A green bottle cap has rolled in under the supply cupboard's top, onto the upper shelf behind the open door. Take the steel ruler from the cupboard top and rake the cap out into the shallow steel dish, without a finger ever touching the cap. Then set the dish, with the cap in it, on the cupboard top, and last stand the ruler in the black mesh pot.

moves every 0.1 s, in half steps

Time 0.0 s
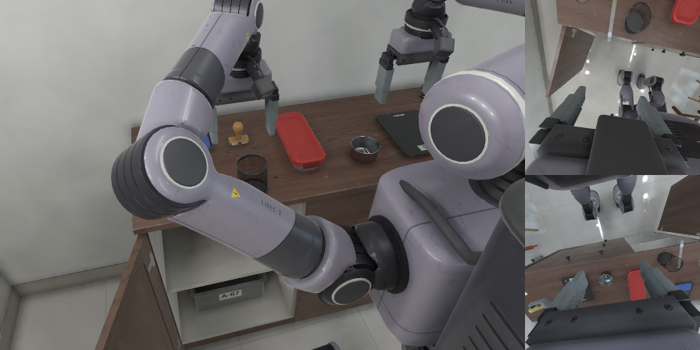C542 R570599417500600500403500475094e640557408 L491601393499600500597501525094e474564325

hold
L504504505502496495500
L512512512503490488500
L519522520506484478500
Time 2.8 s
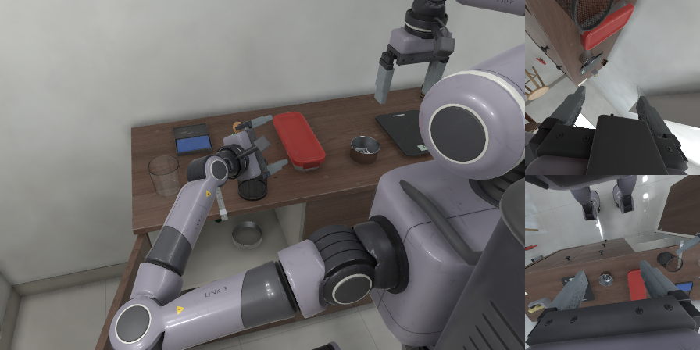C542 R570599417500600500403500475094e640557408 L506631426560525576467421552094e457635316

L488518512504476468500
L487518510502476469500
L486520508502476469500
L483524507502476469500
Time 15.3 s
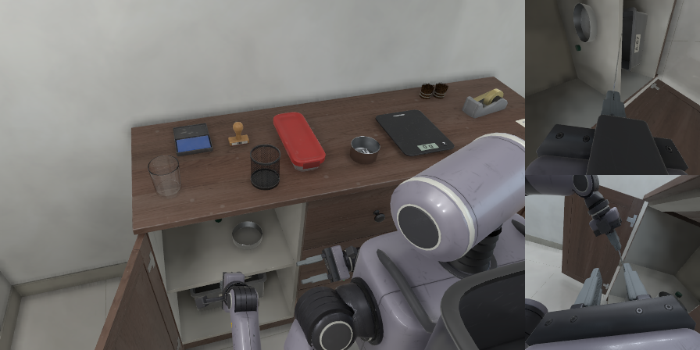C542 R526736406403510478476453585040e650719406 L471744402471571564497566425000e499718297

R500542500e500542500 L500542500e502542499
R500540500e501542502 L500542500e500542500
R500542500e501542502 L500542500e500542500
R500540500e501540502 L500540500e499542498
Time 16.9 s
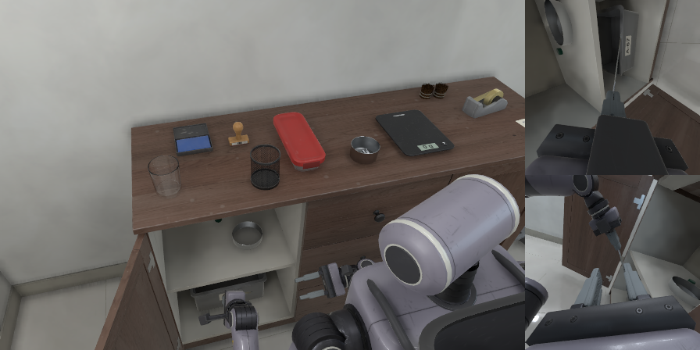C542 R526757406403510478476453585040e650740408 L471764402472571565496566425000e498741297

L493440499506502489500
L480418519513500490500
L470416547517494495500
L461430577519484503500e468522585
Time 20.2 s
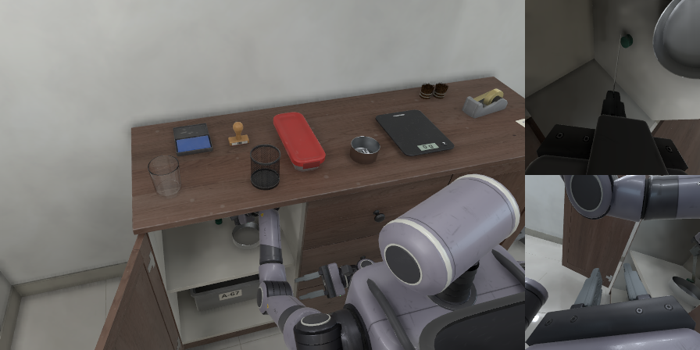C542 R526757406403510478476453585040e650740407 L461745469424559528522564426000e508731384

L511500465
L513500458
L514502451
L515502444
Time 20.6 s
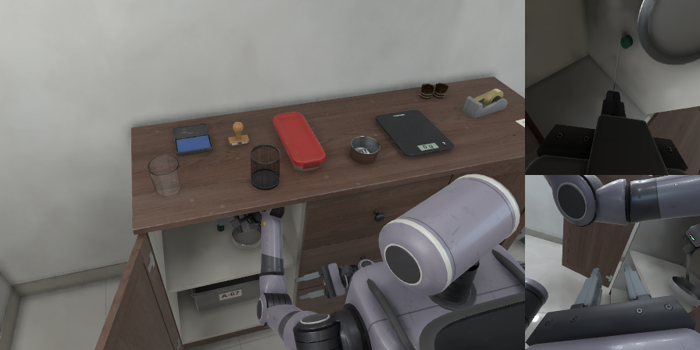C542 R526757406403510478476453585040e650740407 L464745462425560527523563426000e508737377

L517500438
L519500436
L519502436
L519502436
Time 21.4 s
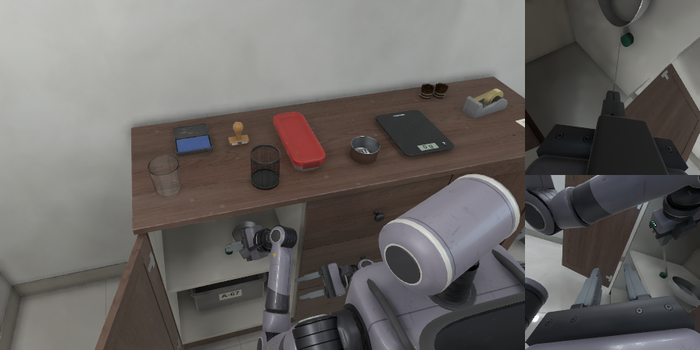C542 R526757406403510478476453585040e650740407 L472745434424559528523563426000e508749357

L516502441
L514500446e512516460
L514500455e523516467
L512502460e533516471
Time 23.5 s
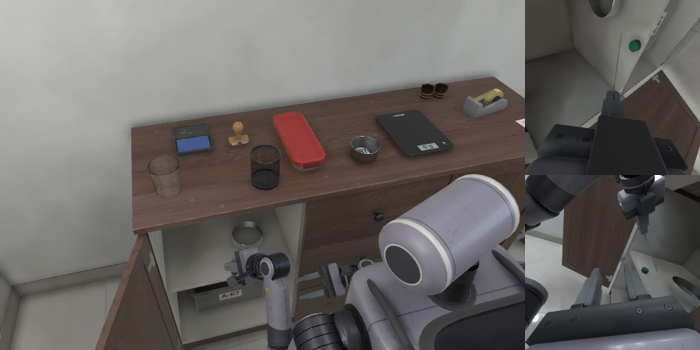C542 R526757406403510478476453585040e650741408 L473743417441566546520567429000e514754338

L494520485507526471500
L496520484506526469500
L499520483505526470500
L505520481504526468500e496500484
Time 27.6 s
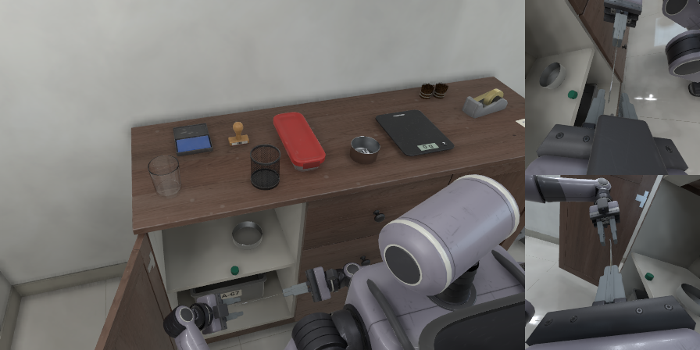C542 R515758404403510478476453585000e639741406 L481758393561560551524548415028e491743310

L462502492499500503500
L448512507497496508500e462472497
L452530542492488516500e458474509
L469538572486486519500e464486539
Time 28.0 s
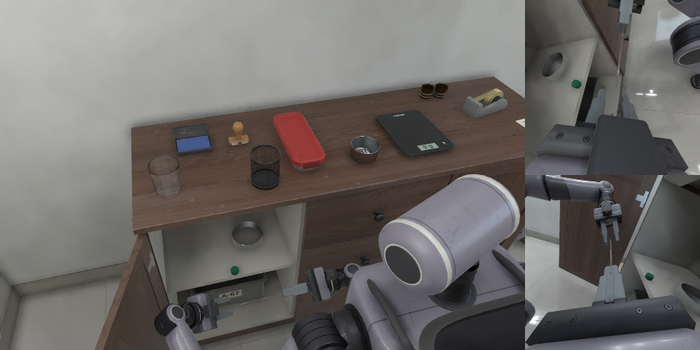C542 R515758403403510478476453585000e639741406 L472760396556565552524547415028e485739311

L489530592482488514500
L506516597480492504500
L518504599475494493500
L526494598475496487500
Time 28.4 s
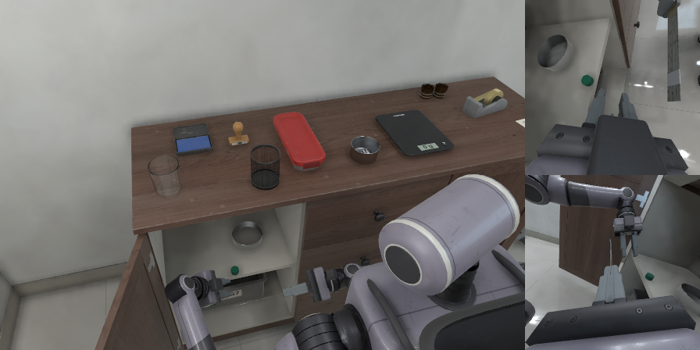C542 R515758403403510478476453585000e639741406 L472765415551574544528534410028e478737328

L530486596474498485500
L531484595476498484500
L531484595477498486500
L531486595478496490500
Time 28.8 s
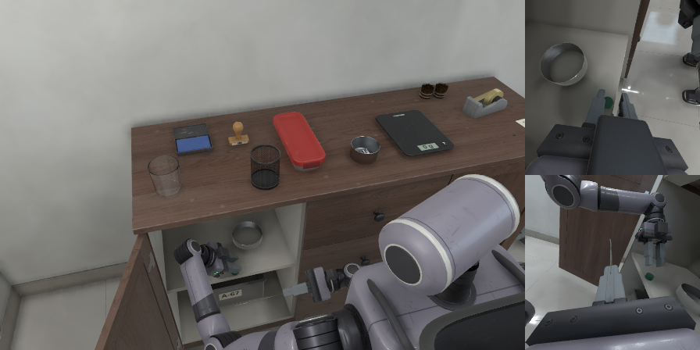C542 R515758403403510478476453585000e639741406 L478762435559574532533514407028e478732353

L530486598478494494500
L525488589481492501500
L518492573487492505500
L509496546492492508500
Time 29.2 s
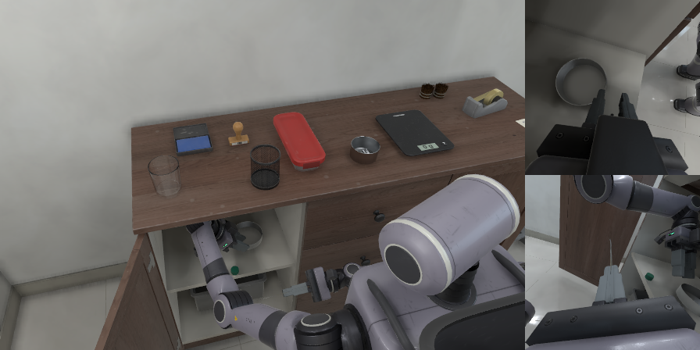C542 R515758403403510478476453585000e639741406 L483760453559577524537501407028e482722374

L505500522
hold
hold
hold
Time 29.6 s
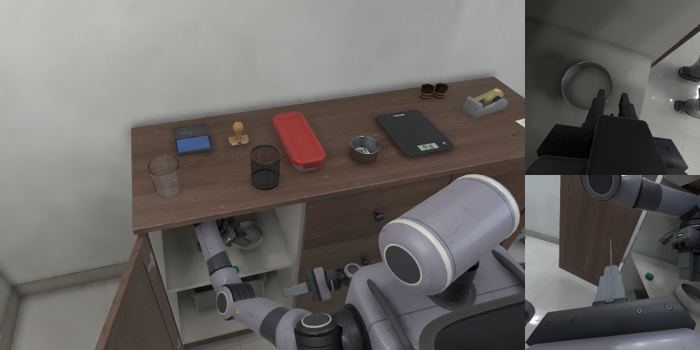C542 R515758404403510478476453585000e639741406 L484760455557579524539500408028e483721377

L513508505
L527516508
L534524509
L530528509
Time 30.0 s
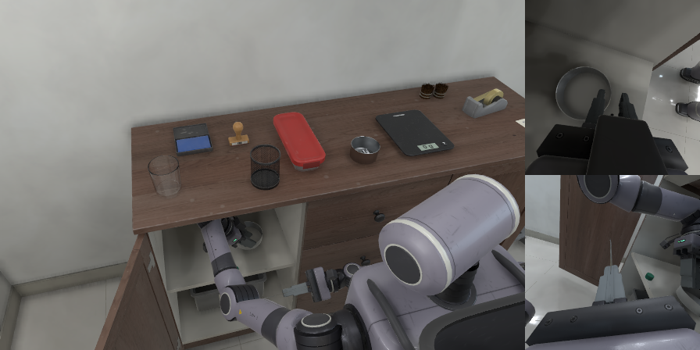C542 R515758403403510478476453585000e639741406 L488763457556579524539500408028e485723377

L521530509
L513528505
L505522502
L503516501
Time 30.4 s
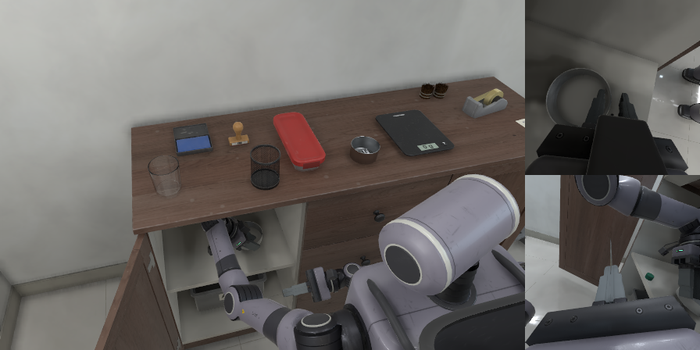C542 R515758403403510478476453585000e639741406 L491769458556579524539500408028e488724378

L503508501
hold
hold
L500500500500500500472
hold
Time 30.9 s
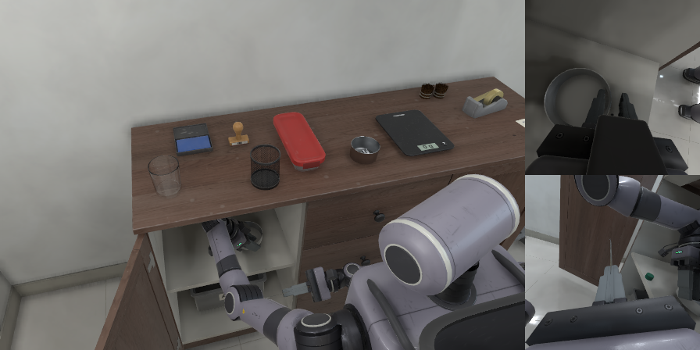C542 R515758403403510478476453585000e639741406 L492770458556579524539500408028e488724378

hold
hold
hold
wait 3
R510500509495508498500 L495472493503500497500
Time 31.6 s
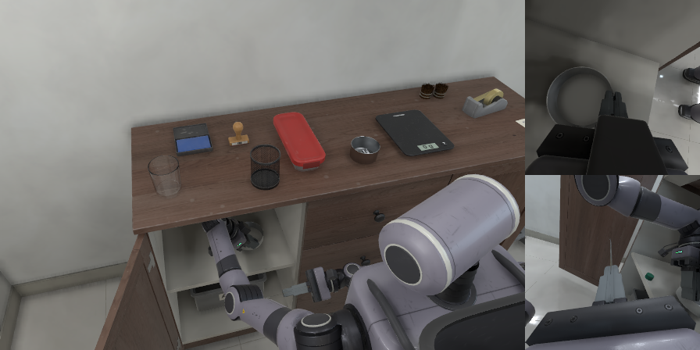C542 R515758404403510479476453585000e639741406 L492770458557579524539500408004e488724378

R520500517488518497500 L489444483507498495500
R531500526482526494500 L476426458512496493500
R534502529480530493500 L468430433515494489500
R538502534480532493500 L461440412514494487500
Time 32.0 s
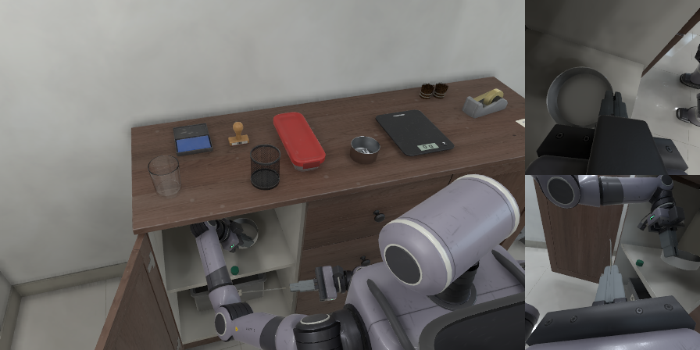C542 R520759408401512493489464592000e646739409 L487757450559574532542505409004e482729367

R538500534480532493500 L465454402512494488500
R537500532478532494500 L472474392e482530401
R537502530477532492500 L479492387498498496500e486524400
R531504532479532491500 L483510383493500499500e476506391
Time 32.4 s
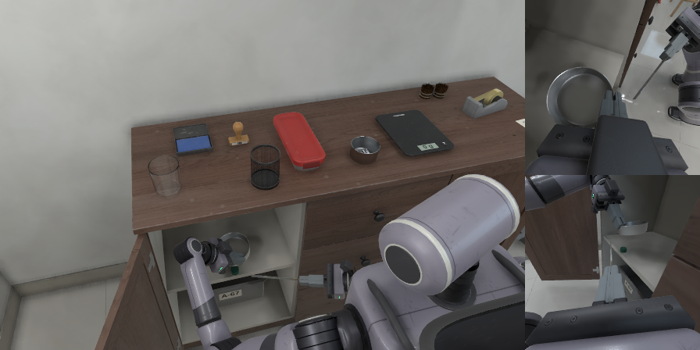C542 R529759416403519516512481597000e652733416 L481750426561570537545507411004e478735347

R522504532479530491500 L488526384489500500500e479496389
R502504532480530493500 L494542388484502503500e492498399
R482506529480530493500 L500558396480502504500
R461506521485522495500 L506580417479502507500
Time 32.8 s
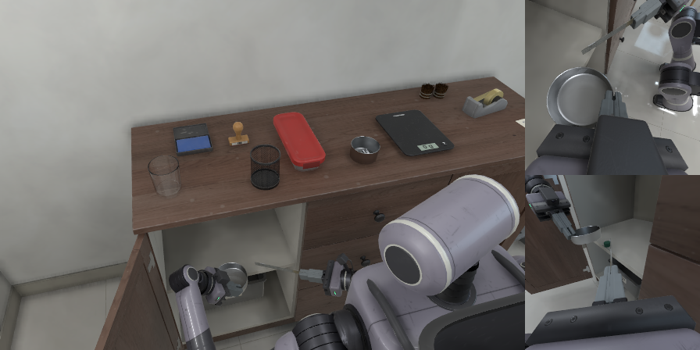C542 R528760422410528532532494595000e649731418 L480760404559575528545499411004e476735326

R449506513490514498500 L513596443479502507500
R444506511495510498500 L516604482479504507500
R443504509495510498500 L515598515483502507500
R443504509495510498500 L508570540490500507500
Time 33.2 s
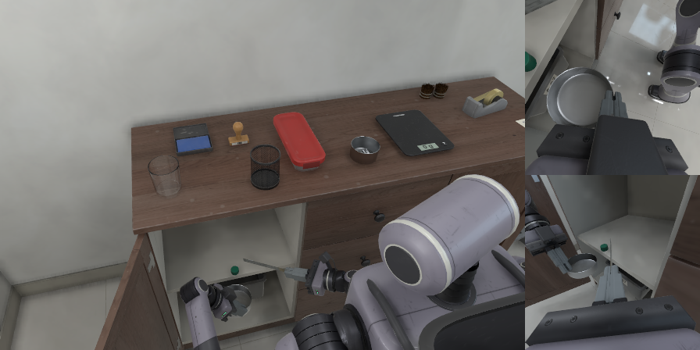C542 R518761424412531537538497592000e637732416 L483778401557580518543489411004e478737324

R444504506493508499500 L499540548495500504500
R453502507495506498500 L493514540
R466502506497506497500 L494504526
R482502503 L497500512
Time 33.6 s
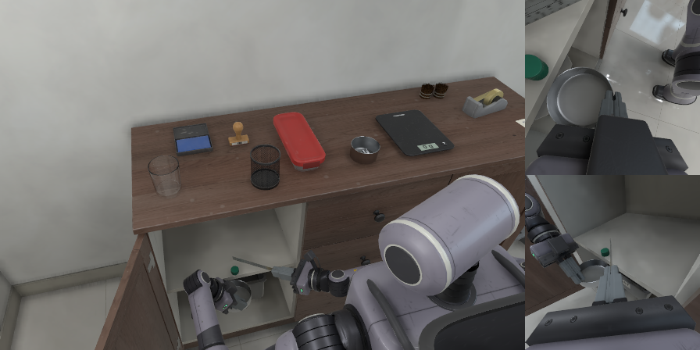C542 R508762425415534541543500590000e626731413 L482784409555582516544488411004e479738333

hold
R500500500
L500498500
R500502500
R495510498500502500500
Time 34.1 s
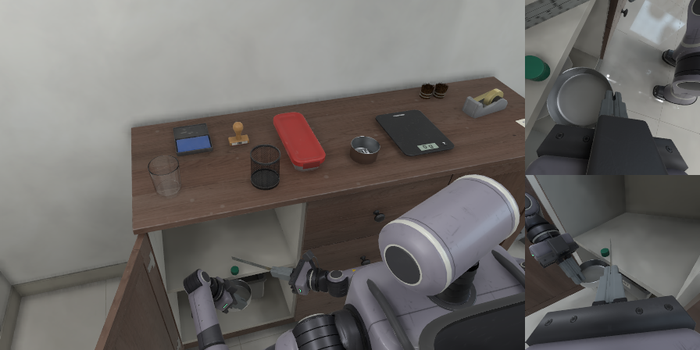C542 R508763425415534541543499590000e625731413 L482784409555582516544488411004e479738334

R492522497500504500500
R495530498
R499534498
R500530500
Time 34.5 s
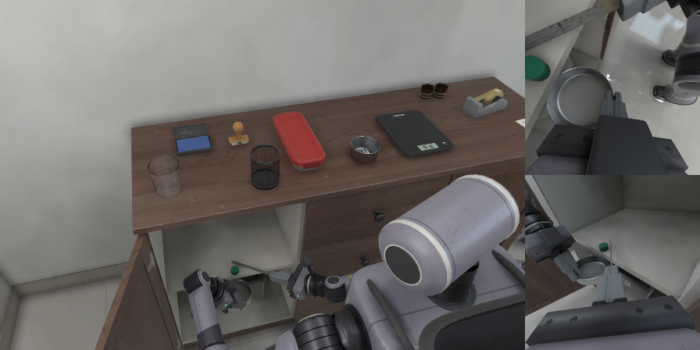C542 R507768425416534542545499589000e623733409 L482783409555582516544488411004e479738334

R498526496
R496514491498496501500
R490506482497490499500
R487498475499486498500
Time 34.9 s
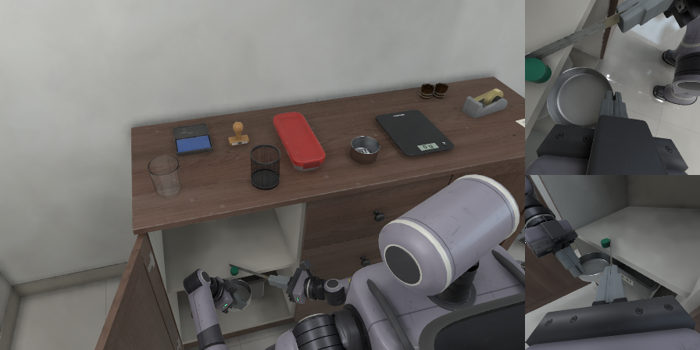C542 R505771422414533539541500591000e622735407 L482783409555582516544488411004e479738334

R487496475499484498500
R489498479499488498500
R492500486500492500500
R496502491
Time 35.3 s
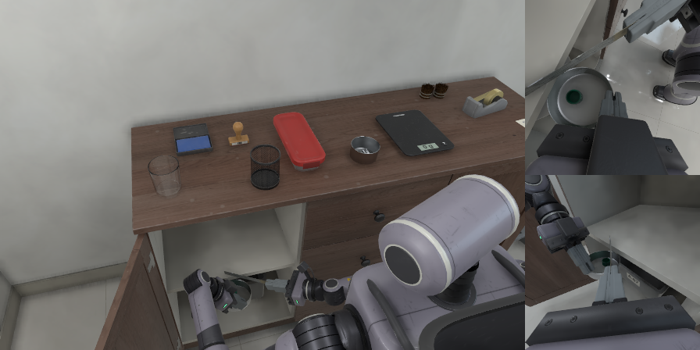C542 R503770419412534532534500594000e621733409 L482783409555582516544488411004e479738334

R500502496500498500500
hold
hold
R515484494498498501500 L505496481
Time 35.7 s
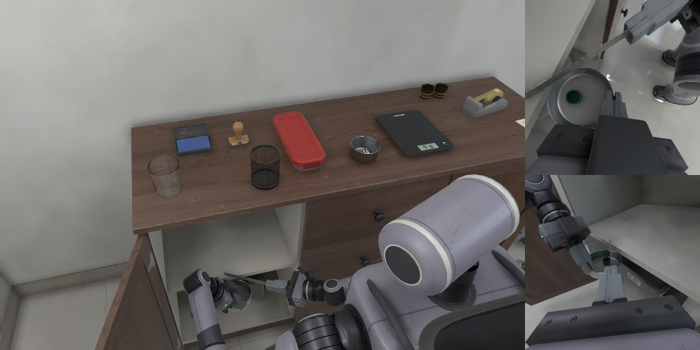C542 R503771418411534532533500594000e621733408 L482783409555582516544488411004e479738334

R528470484495496504500 L510490461502500499500
R534466473491494510500 L511476450504500500500
R533468464487490516500 L511460448506500500500
R539464460484486518500 L512450447508500499500e505492435
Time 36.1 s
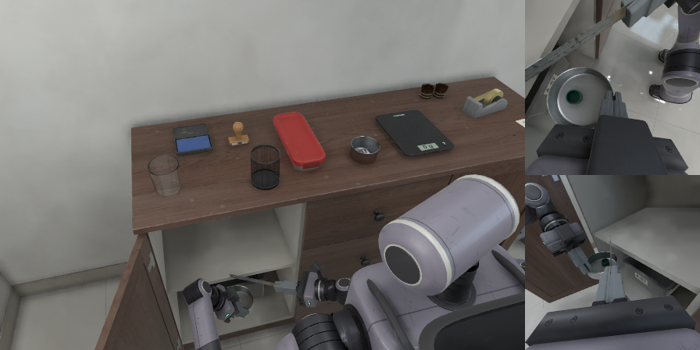C542 R511763412407528524528509596000e630734412 L485777399555581519544491410004e479737322

R543460458484486518500 L512452447508500499500
R538464462487490514500 L512460456506500500500
R528474469489492511500 L508468468504500500500
R516486482494496507500 L504482483
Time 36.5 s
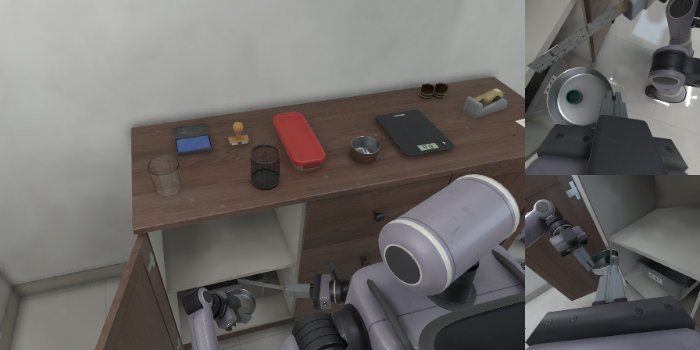C542 R517757405404522516520520596000e641736412 L487770391555580523544495410004e480735311

R507494495497498503500 L501494493502500499500
hold
hold
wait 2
L500498500
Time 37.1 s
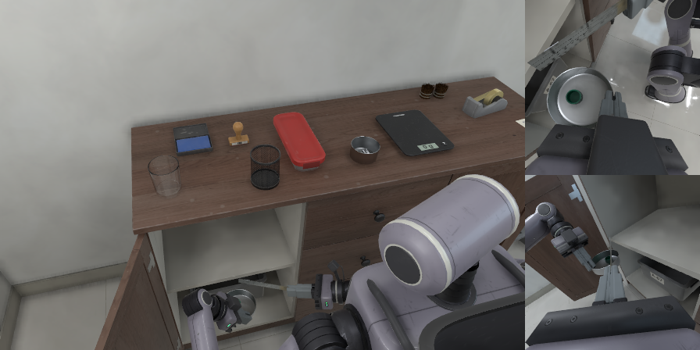C542 R518757405403521514519521596000e642737412 L487769390555580523544496410004e481735310

R500494500e501500493 L500492500e499494503
R500486500e501492493 L500486500e499486503
R500478500e500480496 L498478501e501478502
R500474500e500472500 L500472500e501472502
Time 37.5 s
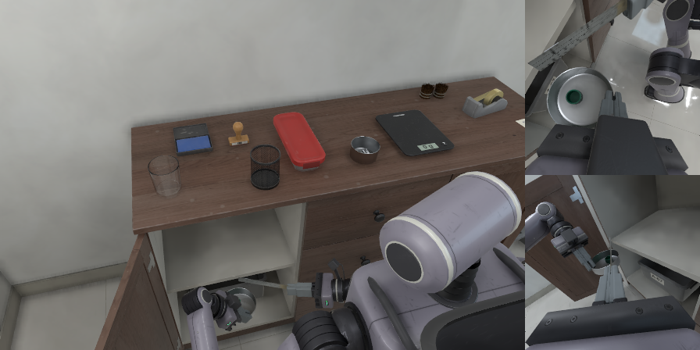C542 R518754405403521514519521596000e642735411 L487766390555580523544496410004e481733310

R500466500e500466500 L500466500e501466502
R500460500e500460500 L500460500e498460501
R500452500e499454503 L500452500e498456501
R500448500e499450507 L500446500e496454502
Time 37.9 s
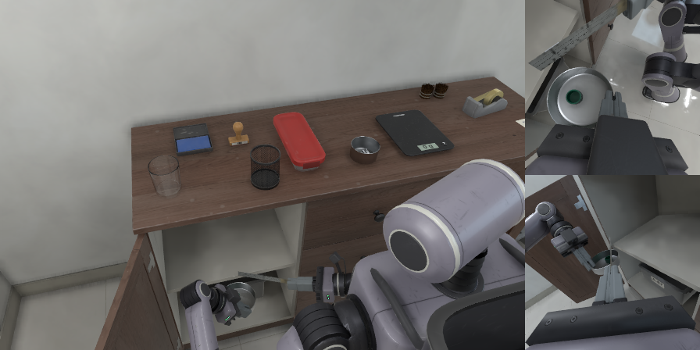C542 R518746405403521514519521596000e642727411 L487758390555580523544496410004e480725310

R500450500e500452504 L500450500e498456501
R500454500e499456503 L500454500e499456503
R500458500e500458500 L500458500e501458502
R500458500e500458500 L500458500e499458503
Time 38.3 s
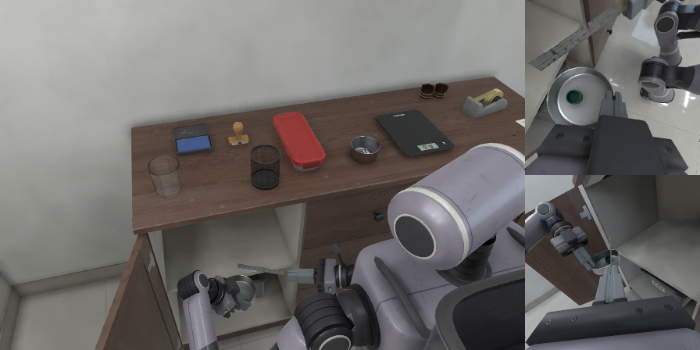C542 R518737405403521514519521596000e642717412 L487749390555580523544496410004e480716310

R500456500e500458500 L500458500e498458501
R500460500e499460498 L500460500e500458500
R500458500e499458498 L500458500e501458502
R500460500e501458497 L500460500e501458502
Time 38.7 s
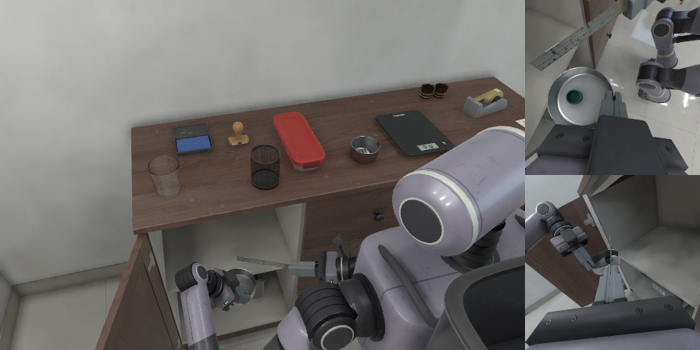C542 R518727405403521514519521596000e642708412 L487739391555580523544496410004e480707310

R500456500e500456500 L500456500e498456501
R500458500e500458500 L500458500e500456500
R500458500e499458498 L500458500e500458500
R500456500e500458500 L500456500e501458502
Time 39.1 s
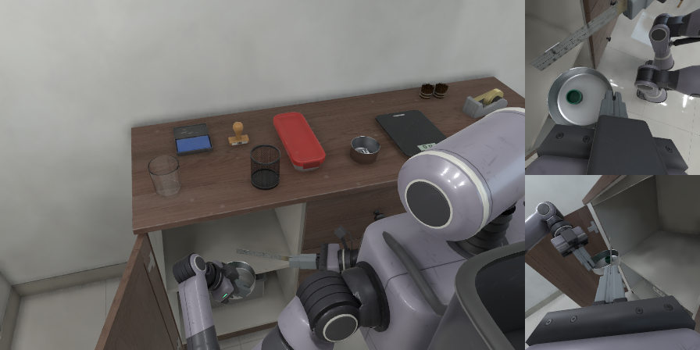C542 R518719405403521514519521596000e642699412 L487732391555580523544496410004e480698310

R500456500e500456500 L500456500e498456501
R500458500e500458500 L500458500e500458500
R500460500e499458498 L500460500e500458500
R500458500e499458498 L500458500e501458502
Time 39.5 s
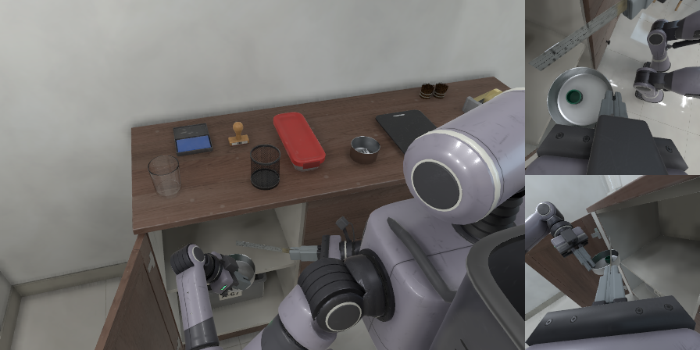C542 R518709405403521514519521596000e642690412 L487722391555580523544496410004e480689310

R500456500e500456500 L500456500e498456501
R500456500e500458500 L500456500e500456500
R500458500e499458498 L500458500e500458500
R500456500e500458500 L500456500e501458502
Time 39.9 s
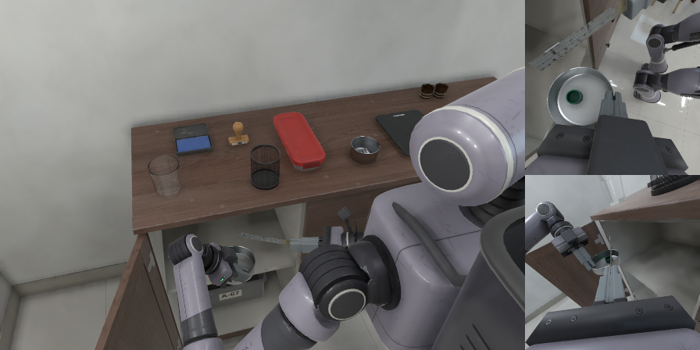C542 R518700405403521514519521596000e642681412 L487713391555580523544496410004e480680310

R500456500e500458500 L500456500e500458500
R500458500e499458498 L500458500e500458500
R500460500e499458498 L500458500e500456500
R500456500e500456500 L500456500e500456500
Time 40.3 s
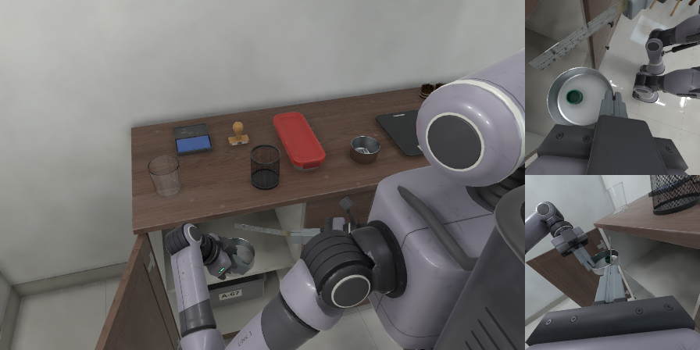C542 R518692405403521514519521596000e642673412 L487705391555580523544496410004e480671310

R500456500e500456500 L500456500e500456500
R500454500e500456500 L500454500e498456501
R500456500e500456500 L500456500e500456500
R500456500e500456500 L500456500e500456500
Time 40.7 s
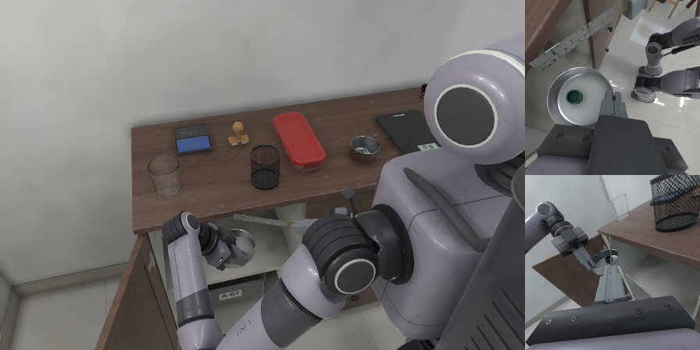C542 R518682405403521514519521596000e642663412 L487694391555580523544496410004e480662310

R500458500e500456500 L500458500e501456502
R500456500e500456500 L500456500e500456500
R500456500e499458498 L500458500e500458500
R500456500e499458498 L500458500e500458500
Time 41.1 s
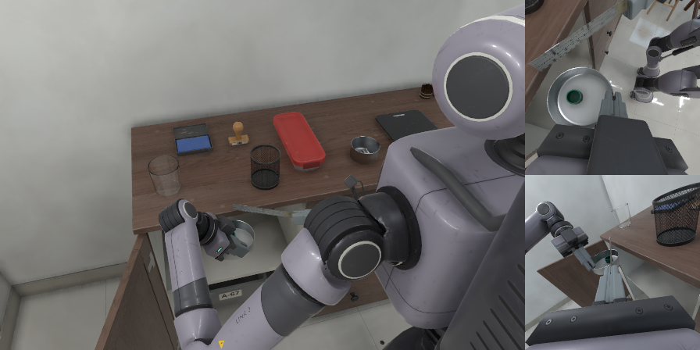C542 R518673405403521514519521596000e642654412 L487685391555580523544496410004e480653310

R500460500e501458497 L500458500e500458500
R500462500e500460496 L500462500e501458502
R500468500e501464491 L500468500e503460501
R500476500e501472493 L500476500e503468501
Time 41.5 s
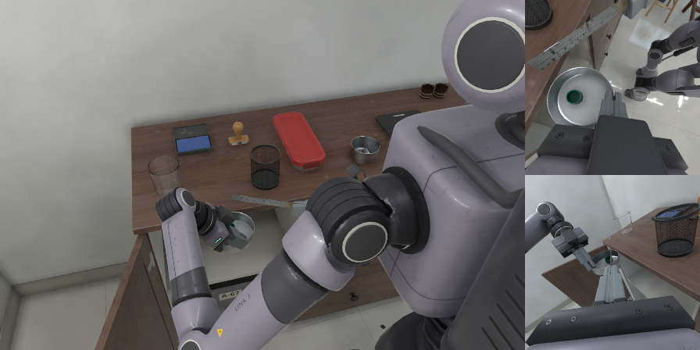C542 R518665405403521514519521596000e642646411 L487678391555580523544496410004e481644310

R500484500e501482497 L500482500e500480500
R500490500e500490500 L502490499e500492500
Re501496502 L500494500
hold
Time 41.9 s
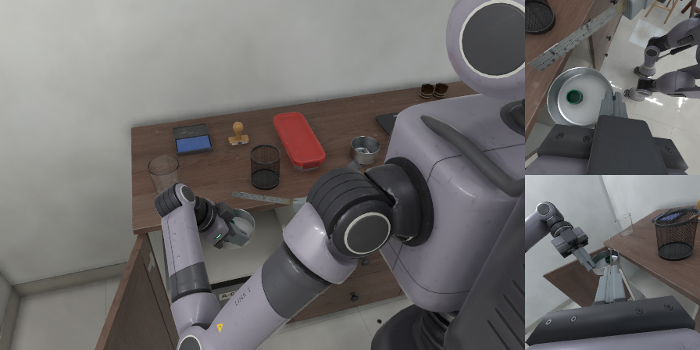C542 R518663405403521514519521596000e642644411 L487675391555580523544496410004e481642310

hold
hold
R500490500494496507500 L491490525504502500500
R500480500488490514500 L479482552507502501500
R501472502482486519500 L465486576
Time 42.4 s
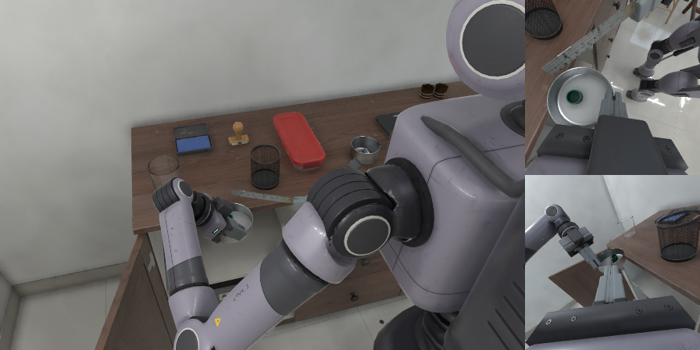C542 R518661405402517511515526595000e643644410 L485674395555580524543498410004e479642315

R503466501479484522500 L457494588504500500500
R502462499478484525500 L460498595
R503464501478482525500 L470498599
R503464501478482525500 L487500597503500501500
